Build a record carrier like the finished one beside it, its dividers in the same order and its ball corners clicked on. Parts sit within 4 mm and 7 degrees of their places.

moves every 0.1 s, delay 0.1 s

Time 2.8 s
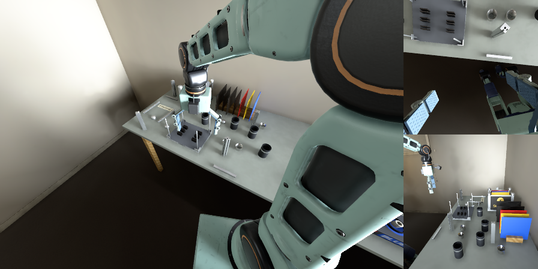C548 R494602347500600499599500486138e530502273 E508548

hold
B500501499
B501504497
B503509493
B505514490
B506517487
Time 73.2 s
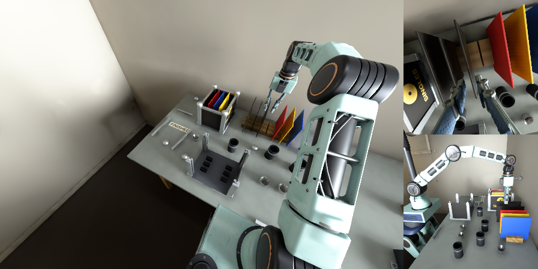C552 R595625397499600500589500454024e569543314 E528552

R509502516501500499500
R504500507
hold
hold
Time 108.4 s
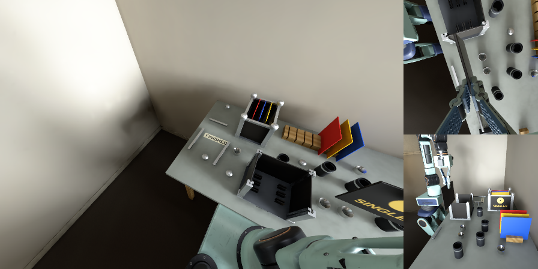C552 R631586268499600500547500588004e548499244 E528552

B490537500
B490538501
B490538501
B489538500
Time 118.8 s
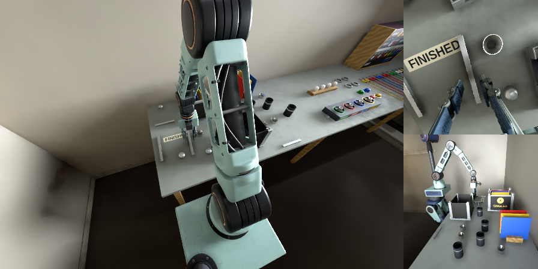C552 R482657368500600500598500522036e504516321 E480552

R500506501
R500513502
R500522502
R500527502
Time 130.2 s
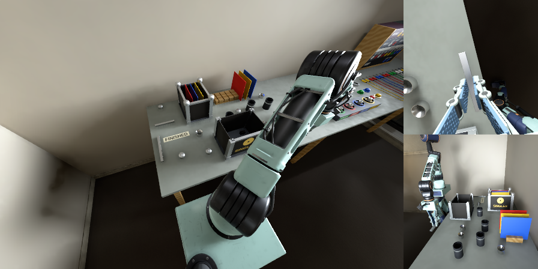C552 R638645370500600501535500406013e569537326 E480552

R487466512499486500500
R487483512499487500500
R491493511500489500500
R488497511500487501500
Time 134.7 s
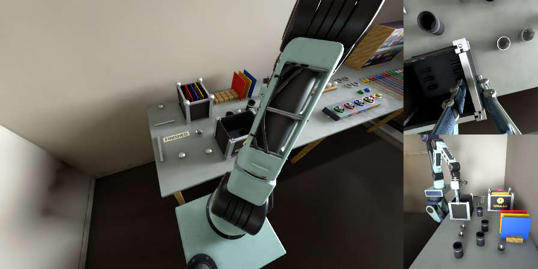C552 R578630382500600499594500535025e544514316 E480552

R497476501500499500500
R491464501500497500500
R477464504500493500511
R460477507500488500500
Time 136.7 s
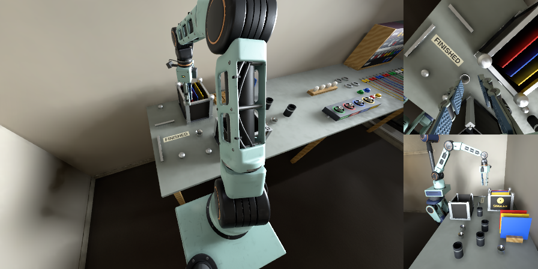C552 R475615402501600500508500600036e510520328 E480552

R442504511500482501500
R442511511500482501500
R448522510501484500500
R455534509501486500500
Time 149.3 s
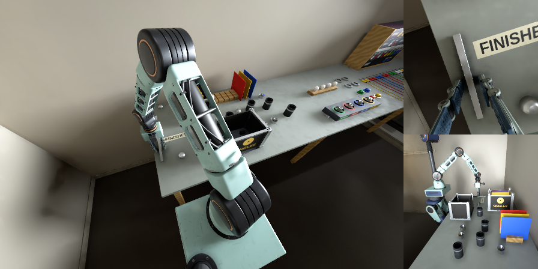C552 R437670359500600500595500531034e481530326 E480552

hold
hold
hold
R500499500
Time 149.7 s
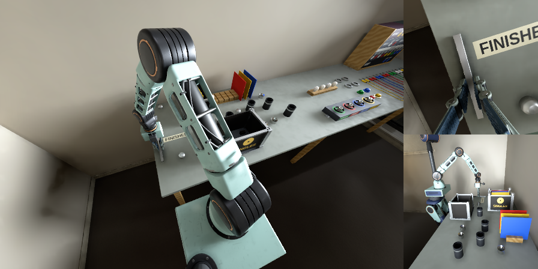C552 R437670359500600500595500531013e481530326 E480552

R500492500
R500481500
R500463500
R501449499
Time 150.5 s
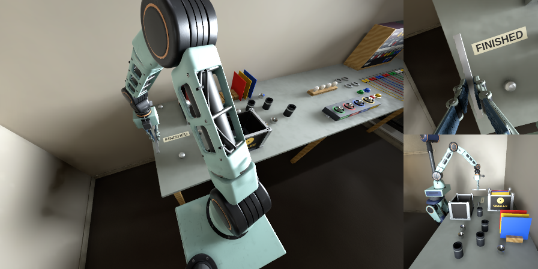C552 R439636358499600500597501522013e493514312 E480552

R519472484499533500500
R521479481499539500500
R522484480500541500500
R523485481500541499500
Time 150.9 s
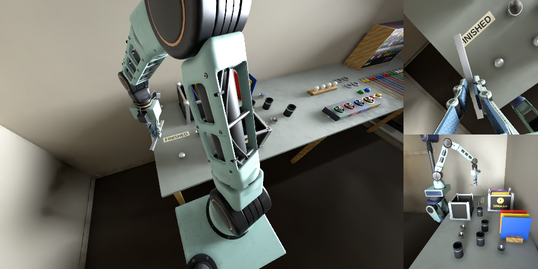C552 R448626350499600501595501468013e500506299 E480552

R523484481499542500500
R523484481499541500500
R522485481499539500500
R519487483499535500500
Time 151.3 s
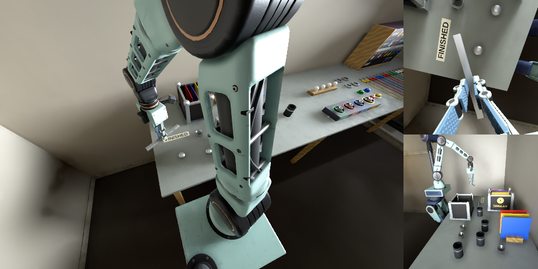C552 R458619342499600501559501419013e508501287 E480552

R514491488499526500500
R509494493499516499500
R504497497499508499500
hold
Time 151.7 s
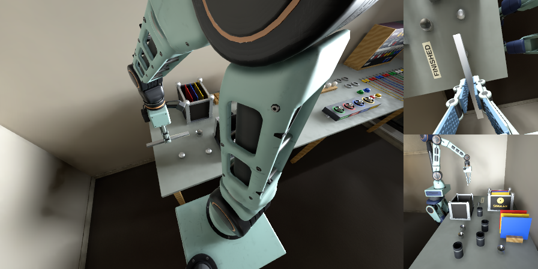C552 R462616338500600500534500406013e512500282 E480552

hold
hold
B500499500
B501497500
B501494500
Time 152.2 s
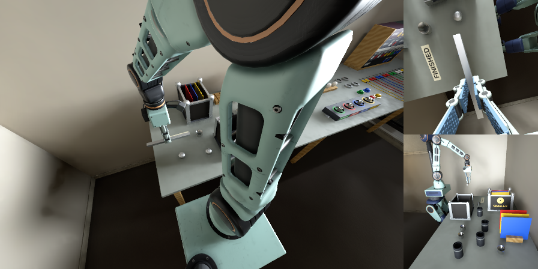C552 R462616338500600500534500406013e512500282 E480552

B502490500
B502486500
B503483500
B504481500
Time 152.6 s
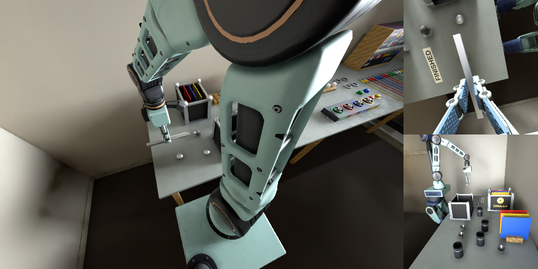C552 R462616338500600500534500406013e512500282 E480552

B505478500
B505475500
B505472500
B505470500
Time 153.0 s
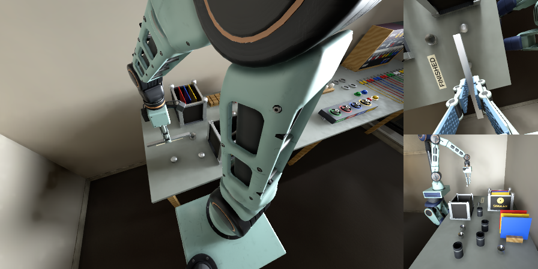C552 R462616338500600500534500406013e513500283 E480552

B506468500
B506466500
B507464500
B507463500
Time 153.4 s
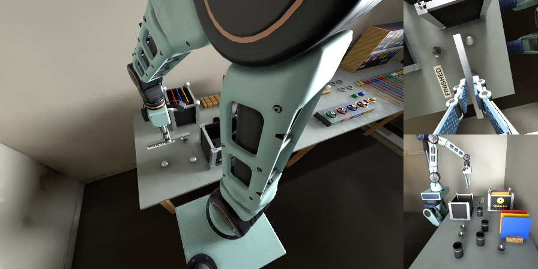C552 R462616338500600500534500406013e514500283 E480552

B507463500
B507461500
B507461500
B507461500
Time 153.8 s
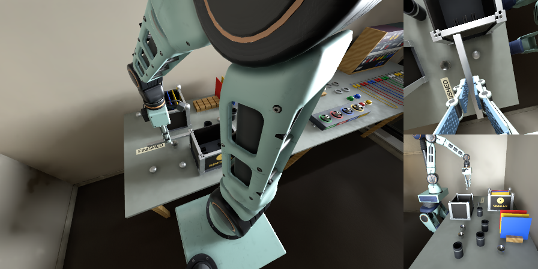C552 R462616338500600500534500406013e514500283 E480552

B507461500
B507462500
B507463500
B507464500
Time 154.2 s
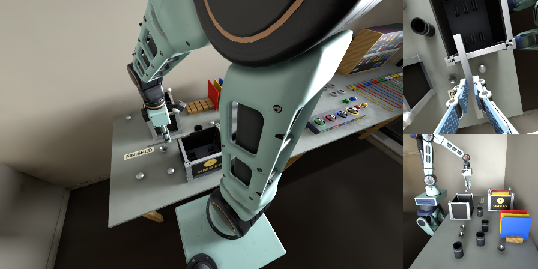C552 R462616338500600500534500406013e512500282 E480552

B507465500
B506467500
B506469500
B506470500
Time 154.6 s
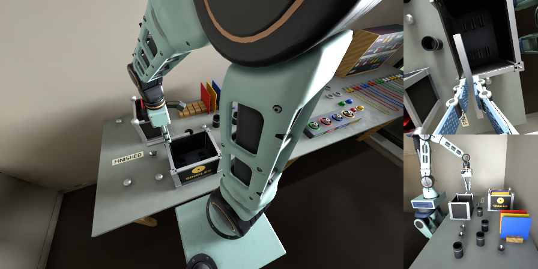C552 R462616338500600500534500406013e513500283 E480552

B505473500
B504476500
B504479500
B503482500
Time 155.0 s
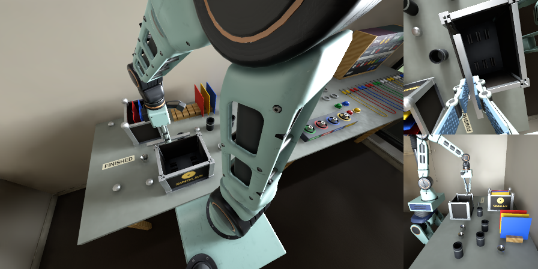C552 R462616338500600500534500406013e512500282 E480552

B503485500
B502488500
B502491500
B501494500
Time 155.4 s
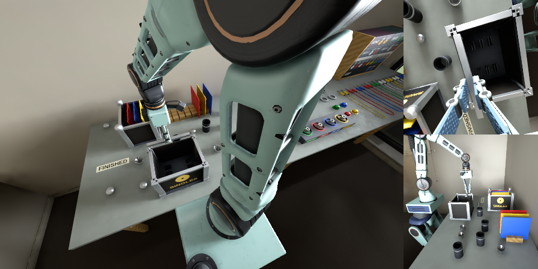C552 R462616338500600500534500406013e512500282 E480552

hold
hold
hold
E508500
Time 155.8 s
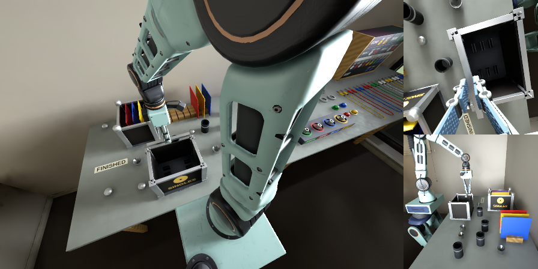C552 R462616338500600500534500406013e512500282 E480552

E531500
E564500
E597500
E619500
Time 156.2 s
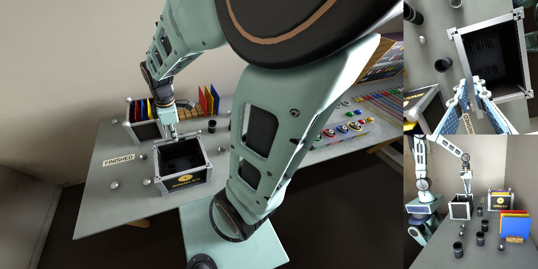C552 R486616343500600500513500401013e522500278 E492552

E627500
E619500
E596500
E560500
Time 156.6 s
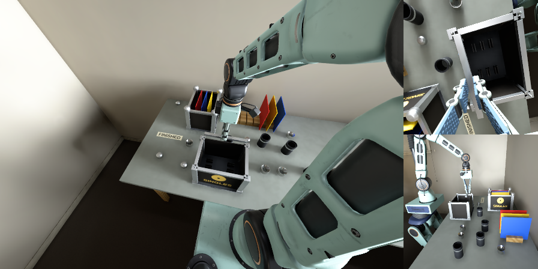C552 R537616338500600500467500406013e540500263 E519552

hold
hold
hold
hold
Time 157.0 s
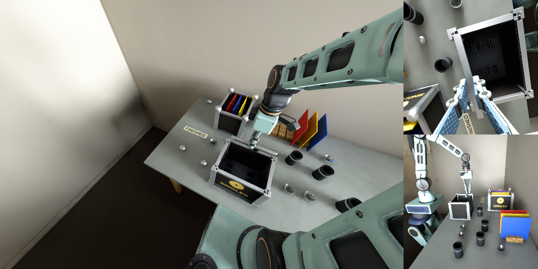C552 R552616331500600500453500412013e544500256 E528552

hold
hold
R502510504498500498500
R505519508497500496500
R505521508498500496500
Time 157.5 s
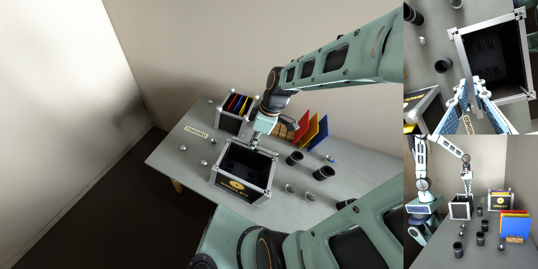C552 R553621332503600497453499412013e544501262 E528552

R503515505
R501510502
R500508501
R499506500
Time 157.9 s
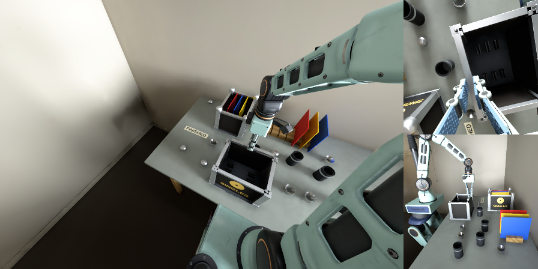C552 R554626334504600497452499412013e545502266 E528552

R499504500
R498502501
R498501501500500501500
R499502501501500502500
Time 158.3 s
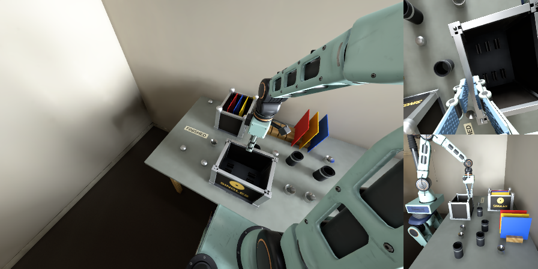C552 R553627334504600497453499412013e545502267 E528552

R500504500502500503500
R500506500
R501507500501500502500
hold
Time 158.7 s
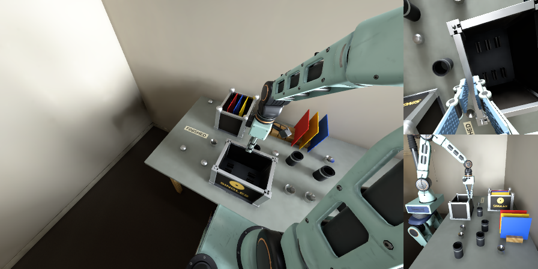C552 R554630334500600499453499412013e546503267 E528552

hold
R500500499
hold
hold
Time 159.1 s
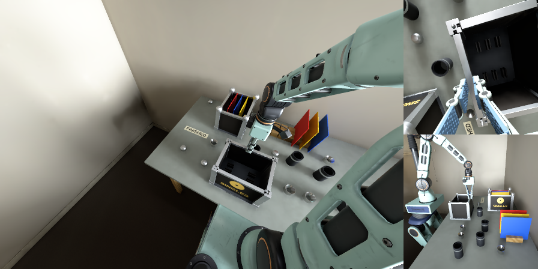C552 R554630334500600499453499412013e546503267 E528552

hold
R500500500500500500512
hold
hold
hold
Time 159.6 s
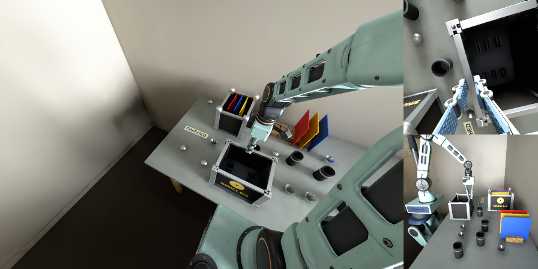C552 R554630334500600499453499412025e546503267 E528552

R500496500
R500488500
R503476501500499500500
R508464504500496500500
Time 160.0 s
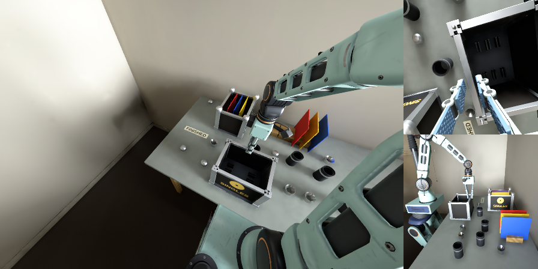C552 R554624334500600499453499412025e545502264 E528552

R520467508499491499500
R535480515499484499500
R547495520499479499500
R554502522499476498500
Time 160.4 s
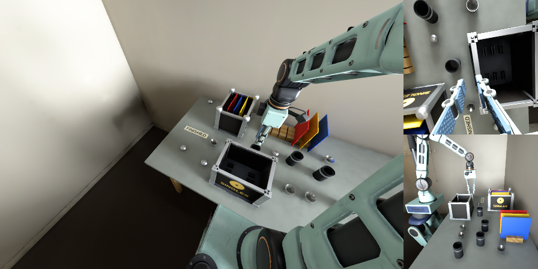C552 R565615339501600499469499405025e548502266 E528552

R556504523500475497500
R555505523501475498500
R555505523501474498500
R556504523501474497500
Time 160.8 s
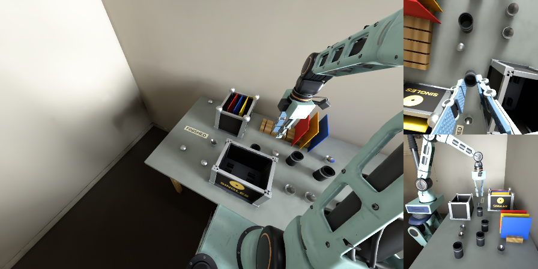C552 R592617350503600500512499401025e558508278 E528552

R555504524501475497500
R556504524501475497500
R556505524501474498500
R556505524502474498500
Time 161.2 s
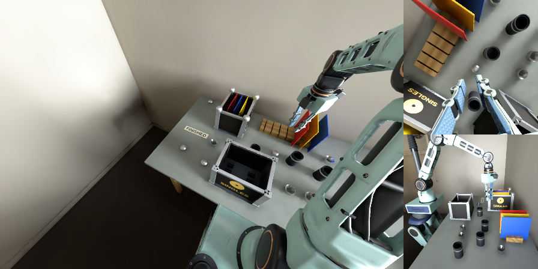C552 R614618358505600501544499410025e571517287 E528552

R556504524502474498500
R555504524502475498500
R553504523502476498500
R549504522502477498500
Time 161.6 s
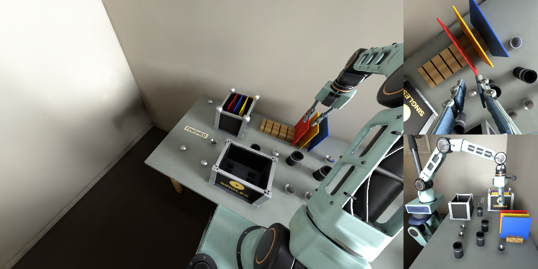C552 R638620369505600505574500433025e587533295 E528552

R540503517502481498500
R526502511502488498500
R514500507501494499500
hold
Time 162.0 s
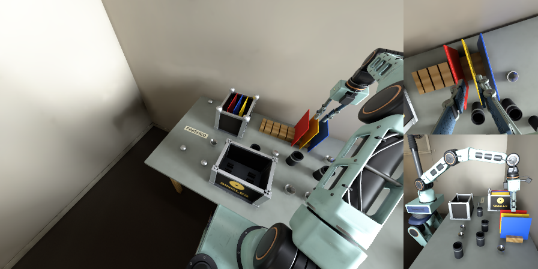C552 R653622375505600509588500453025e596546300 E528552

hold
R500500500501500499500
R500500500
hold
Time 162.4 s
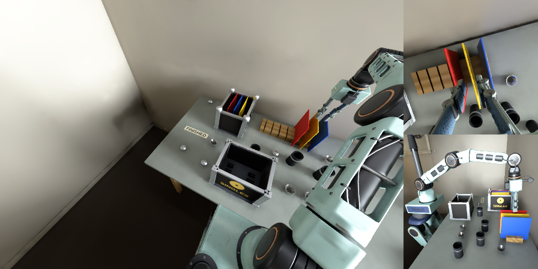C552 R654622375505599509589500454025e596546300 E528552

hold
hold
R501505501
R503513502499500501500
R503522502
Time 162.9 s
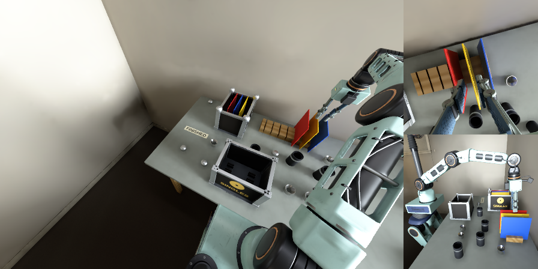C552 R654624376505600509589500453025e597548301 E528552

R502527502
R500523500
R500515500
hold
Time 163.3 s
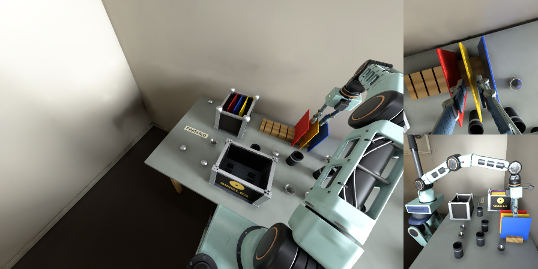C552 R655633376504600508589500454025e597551302 E528552

R500502500
R500500500
hold
R500500500500500500475
hold
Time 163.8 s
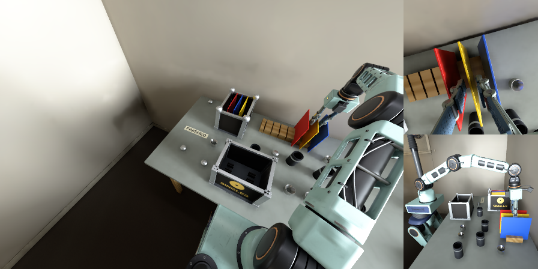C552 R655634376504600508589500453025e598551302 E528552

hold
hold
hold
hold
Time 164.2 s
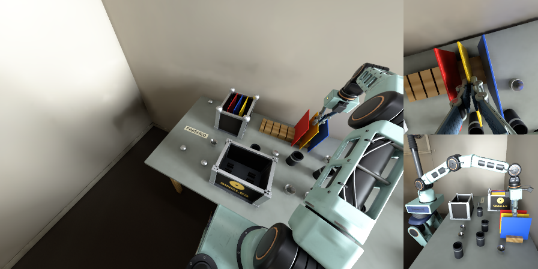C552 R655634376504600508589500453003e598551302 E528552

R500498500
R500492500
R500482500
R500466500
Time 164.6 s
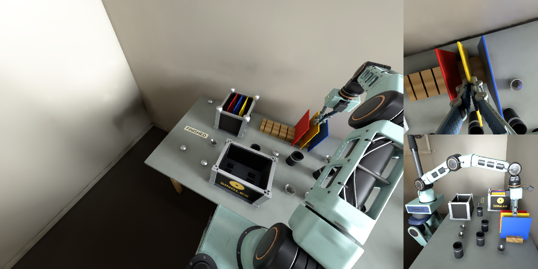C552 R655629376504600508589500453003e597551302 E528552

R500452500
R499443500
R496442498500501500500
R489445494500504500500
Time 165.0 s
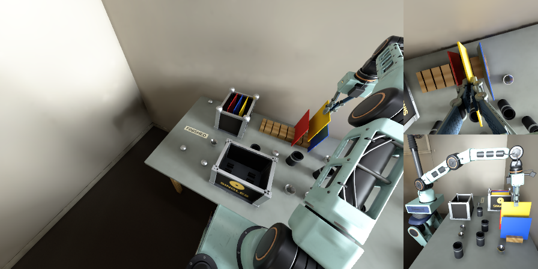C552 R654608376504600509588500453003e596549302 E528552

R482449489500507500500
R474461484500510500500
R468474480500513500500
R463482477500515500500
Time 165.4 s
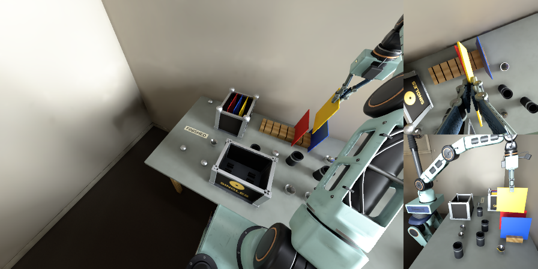C552 R644591370506599508580500441003e587531294 E528552

R456485473500517501500
R451488470500519501500e464458464
R450489470499520501500
R451489470499520501500
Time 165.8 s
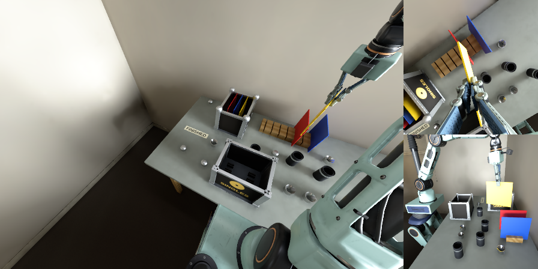C552 R624584358509599507561500421003e570512279 E528552

R450489470499520501500
R450490469500519501500
R450490469500519501500
R450489470499520501500
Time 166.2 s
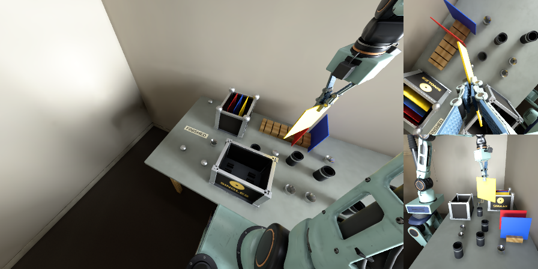C552 R602580344511599505535501406003e554502262 E528552

R451489471499520502500
R451489471499519502500
R450489470499519501500
R449489470499520501500
